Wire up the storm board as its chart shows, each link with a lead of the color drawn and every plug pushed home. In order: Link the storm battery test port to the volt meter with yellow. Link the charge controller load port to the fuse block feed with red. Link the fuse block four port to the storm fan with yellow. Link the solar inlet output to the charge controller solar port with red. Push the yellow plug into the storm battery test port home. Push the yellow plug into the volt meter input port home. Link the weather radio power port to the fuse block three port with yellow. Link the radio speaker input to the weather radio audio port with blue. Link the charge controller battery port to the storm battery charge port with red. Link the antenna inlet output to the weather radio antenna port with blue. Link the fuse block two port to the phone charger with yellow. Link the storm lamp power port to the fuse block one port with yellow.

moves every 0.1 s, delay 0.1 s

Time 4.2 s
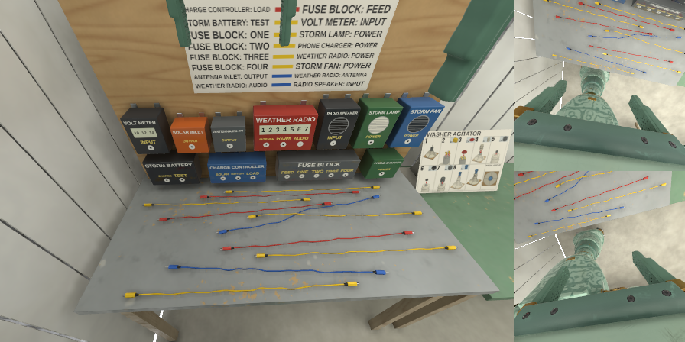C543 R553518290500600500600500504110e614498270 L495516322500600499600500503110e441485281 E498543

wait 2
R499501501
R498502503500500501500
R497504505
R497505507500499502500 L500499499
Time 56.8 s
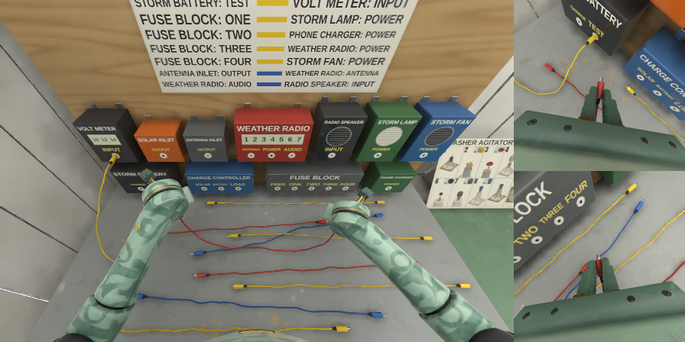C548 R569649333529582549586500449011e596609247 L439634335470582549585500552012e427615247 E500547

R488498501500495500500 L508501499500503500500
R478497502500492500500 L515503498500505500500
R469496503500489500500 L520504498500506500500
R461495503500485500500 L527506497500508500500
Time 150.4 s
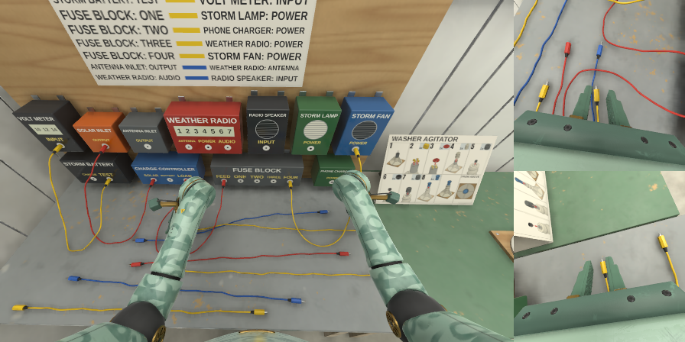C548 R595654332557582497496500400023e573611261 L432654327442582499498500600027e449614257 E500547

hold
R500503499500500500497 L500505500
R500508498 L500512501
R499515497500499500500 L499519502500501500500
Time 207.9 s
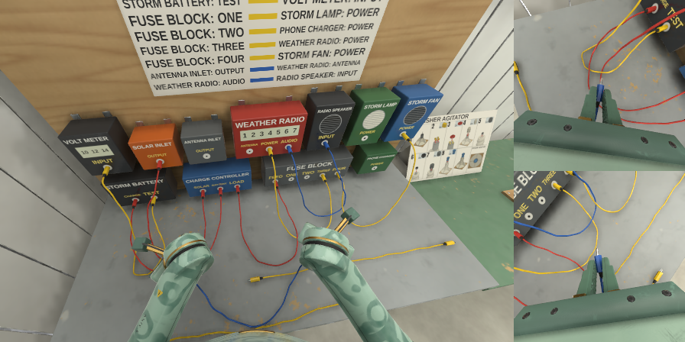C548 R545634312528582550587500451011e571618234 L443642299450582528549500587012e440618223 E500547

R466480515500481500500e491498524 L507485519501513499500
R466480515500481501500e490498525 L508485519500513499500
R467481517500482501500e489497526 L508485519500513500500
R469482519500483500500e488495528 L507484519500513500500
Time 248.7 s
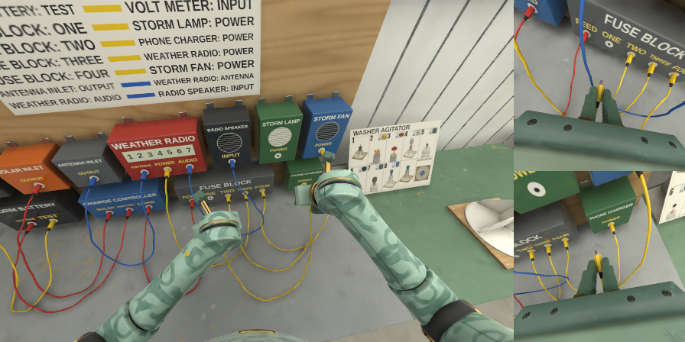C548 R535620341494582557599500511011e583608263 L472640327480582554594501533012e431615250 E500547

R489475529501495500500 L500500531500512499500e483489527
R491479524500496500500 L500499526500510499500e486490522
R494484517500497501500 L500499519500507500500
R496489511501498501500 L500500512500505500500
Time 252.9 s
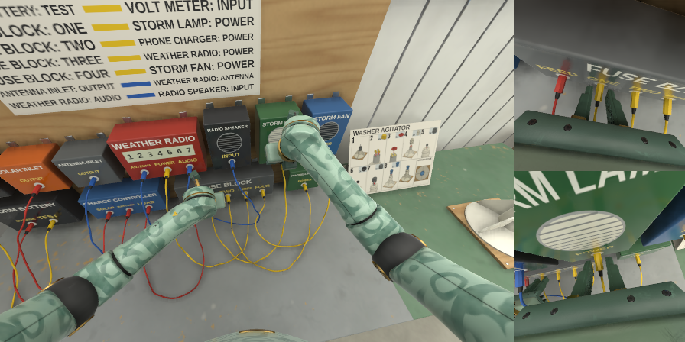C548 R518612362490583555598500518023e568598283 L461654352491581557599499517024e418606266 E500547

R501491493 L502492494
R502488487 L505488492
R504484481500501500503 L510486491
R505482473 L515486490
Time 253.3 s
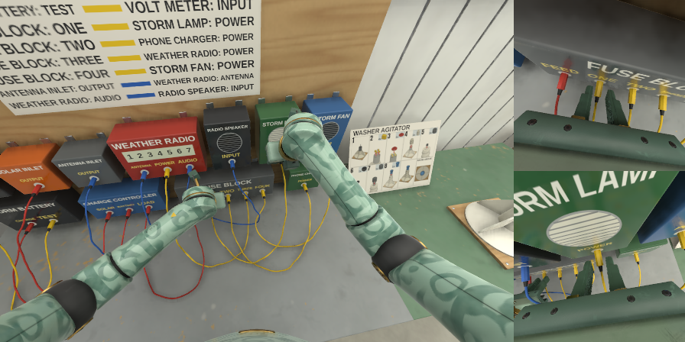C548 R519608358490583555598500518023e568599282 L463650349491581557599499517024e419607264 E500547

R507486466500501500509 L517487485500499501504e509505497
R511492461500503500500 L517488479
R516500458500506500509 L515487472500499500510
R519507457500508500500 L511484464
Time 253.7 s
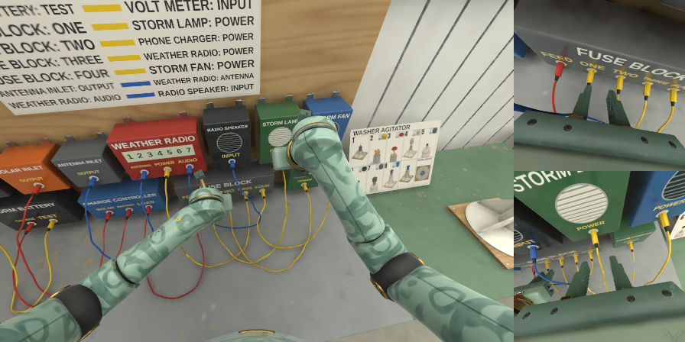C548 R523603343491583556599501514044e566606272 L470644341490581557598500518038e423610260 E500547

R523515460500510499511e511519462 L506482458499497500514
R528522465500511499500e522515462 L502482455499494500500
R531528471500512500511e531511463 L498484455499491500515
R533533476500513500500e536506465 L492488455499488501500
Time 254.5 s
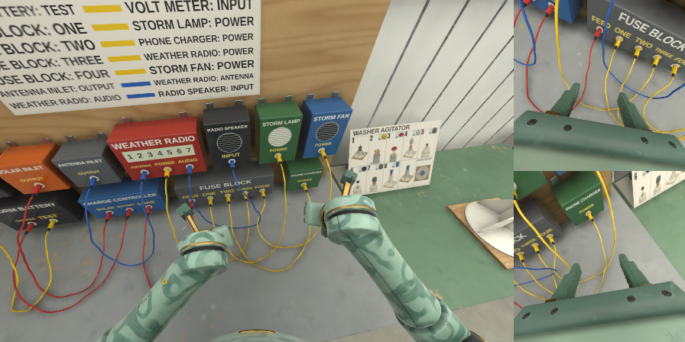C548 R546623320510582556599500483066e589613244 L467634307477582552591499541066e431618232 E500547

R509509496 L495500490499494500500
R503503498500501500500 L497500496
hold
hold
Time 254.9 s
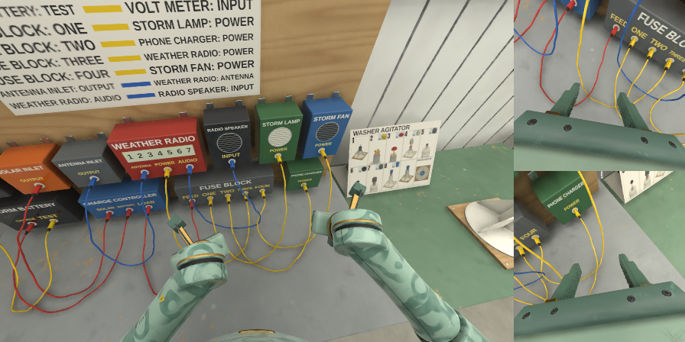C548 R550627318512582556598500479066e591612242 L465634303473582550588500548066e433618229 E500547

R500500500
hold
hold
hold
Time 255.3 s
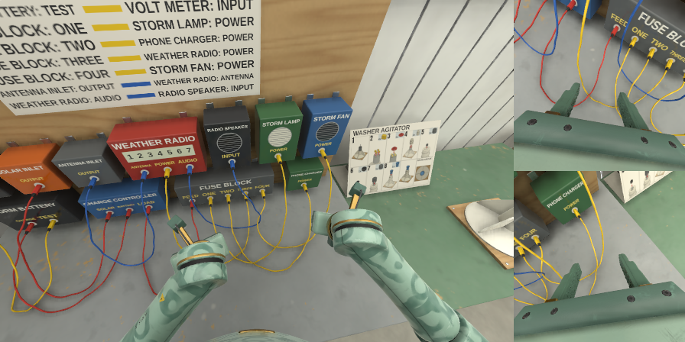C548 R550627318512582556598500479066e591612242 L465634303473582550588500548066e433618229 E500547

hold
hold
hold
hold
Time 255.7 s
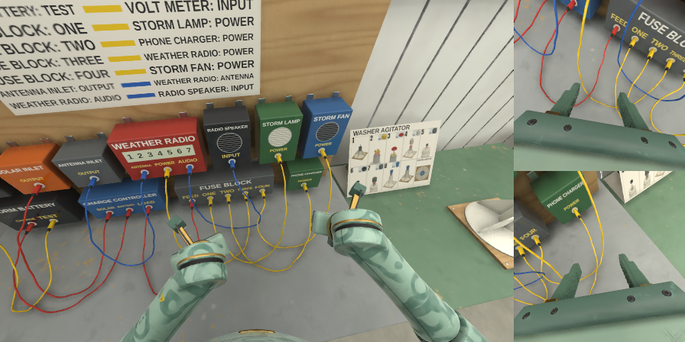C548 R550627318512582556598500479066e591612242 L465634303473582550588500548066e433618229 E500547

hold
hold
hold
hold
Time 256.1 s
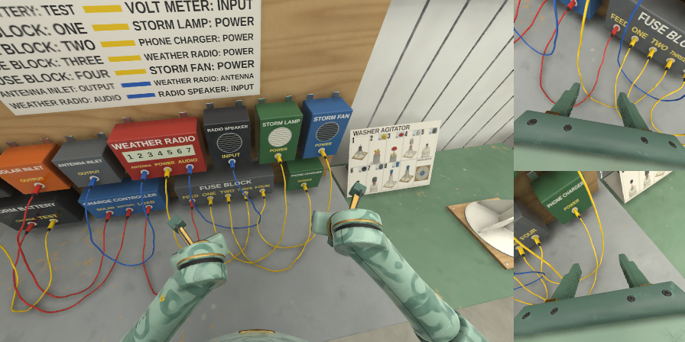C548 R550627318512582556598500479066e591612242 L465634303473582550588500548066e433618229 E500547

done
